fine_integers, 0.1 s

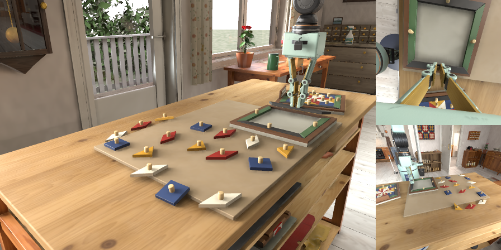R 542 88 906, 0 0 -100, 100 0 0, 11. Camera 152 1122 1198, 63 -70 -35, -75 -67 -2
54176,8757,90606,-22215,-22180,44,1059

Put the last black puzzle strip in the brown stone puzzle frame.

54127,8770,89732,-22223,-22184,7,0
